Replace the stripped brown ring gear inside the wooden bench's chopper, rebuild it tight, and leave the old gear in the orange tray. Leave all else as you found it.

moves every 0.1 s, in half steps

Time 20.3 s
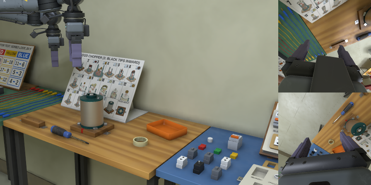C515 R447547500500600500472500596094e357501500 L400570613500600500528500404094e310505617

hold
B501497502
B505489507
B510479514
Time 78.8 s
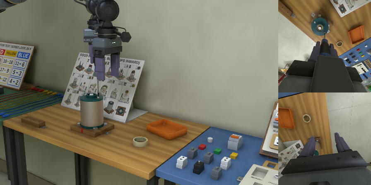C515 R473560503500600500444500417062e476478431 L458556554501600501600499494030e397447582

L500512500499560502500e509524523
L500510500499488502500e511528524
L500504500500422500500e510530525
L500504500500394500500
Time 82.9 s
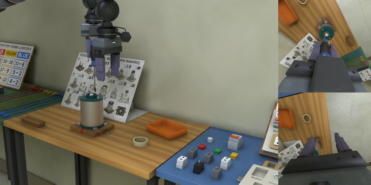C515 R473559503500600500444500417062e477478432 L455551556499600499400499500030e395450592

L488500507500612500500e484468480
L484498511498612499500e480464480
L480498513498612499500e479464484
L481500514501614498500e480468483
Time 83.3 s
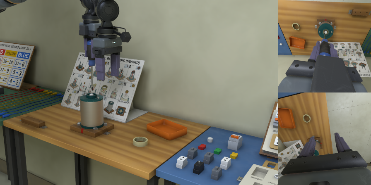C515 R473559503500600500444500417062e476478431 L451551558499600499435500576030e391442589

L481500514500614500500e484474485
L480500513500612500500e485482498
L480498513500612500500e486490510
L482500513500612500500e488492507
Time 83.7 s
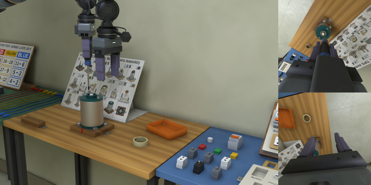C515 R473560503500600500444500417062e476478431 L447551561499600501517500599030e388438588

L486502510500614500500e492494505
L491506506500614500500e497500508
L495508504500612500500e501504506
L495510504500612500500e501502503
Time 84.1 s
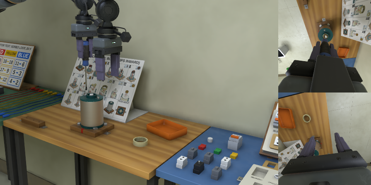C515 R473560503500600500444500417062e476478431 L445552563500600501586500551030e387437589

L495510504500614500500e502506508
L494510501500612500500e501506510
L496510502500612500500e501504503
L496508502500614500500e499494490
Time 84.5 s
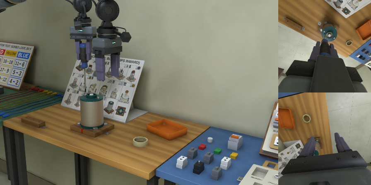C515 R473560503500600500444500417062e476478431 L444555563501600501594500467030e387438590

L496508502500606500500e498486477
L498506503500564500500e499490483
L499502502500522500500
L500498500
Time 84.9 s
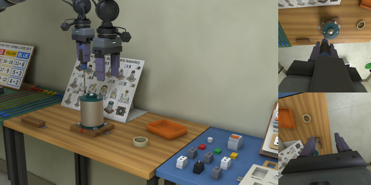C515 R473560503500600500444500417062e477478432 L443556564501600500566500425030e387436587

hold
hold
L500502500
L501506503
L502512501
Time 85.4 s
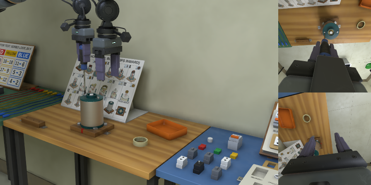C515 R473560503500600500444500417062e477478432 L443557564501600500566500425030e387437587

L500514500500492500500
L500508500500450500500
L500504500500406500500e510534544
L500504500500388500500
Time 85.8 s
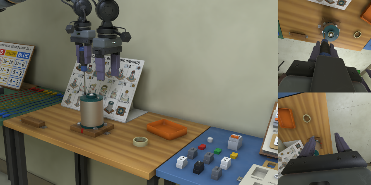C515 R473560503500600500444500417062e477478432 L443558564500600501589500454030e389441591

L499502502498384499500
L500502500500384500500
L500502500500384500500
L500502500498384499500
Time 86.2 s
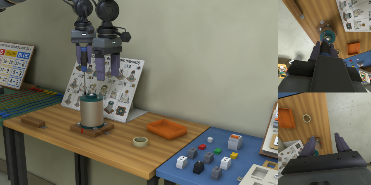C515 R473560503500600500444500417062e477478432 L443558564499600502592500540030e390447599

L500502500498384499500
L500502500498384499500
L500502500498384499500e504530524
L500502500500384500500
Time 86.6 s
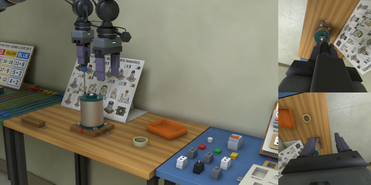C515 R473560503500600500444500417062e477478432 L443558564499600501527500596030e391454605

L501502498500384500500
L500502500500384500500e502530520
L500502500498384499500e500520514
L500502500498384499500
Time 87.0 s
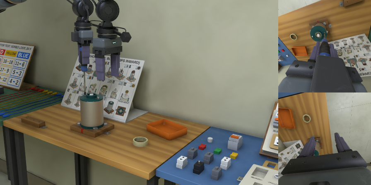C515 R473560503500600500444500417062e476478431 L443558564499600500442500581030e392460609

L501502498500384500500e501522513
L503502499500384500500
L500502500500386500500e501522513
L500502500498384499500e499510509
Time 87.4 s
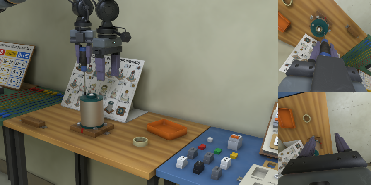C515 R473559503500600500444500417062e476478431 L443558564500600499400500506030e392465612

L500502500498384499500e497494501
L500502500500386500500
L501502498500384500500e499496497
L500502500500384500500
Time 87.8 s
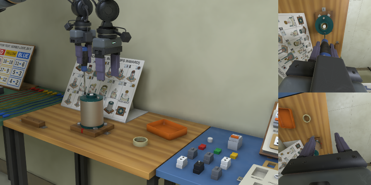C515 R473560503500600500444500417062e477478432 L443558564501600499433500426030e392464612

L500502500500392500500e502504501
L500502500500434500500
L500502500500478500500
hold
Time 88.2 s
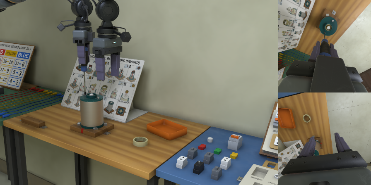C515 R473560503500600500444500417062e477478432 L443558564501600500478500402030e392465612

hold
L500496500500524500500e496486495
L500490500500550500500
L500490500500568500500
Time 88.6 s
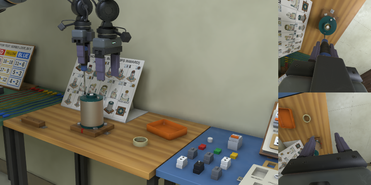C515 R473560503500600500444500417062e476478431 L443557564501600500461500408030e391463611

L501494498500582500500
L501498498500586500500e498478489
L500500500500586500500
L500500500500588500500
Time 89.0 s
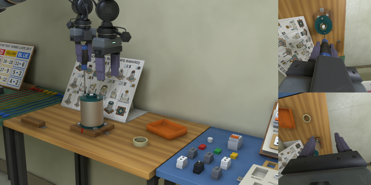C515 R473559503500600500444500417062e476478431 L443557564500600499413500450030e391458609

L500498500500588500500e497478486
L499500502500586500500
L500500500500584500500e496476483
L500506500500576500500
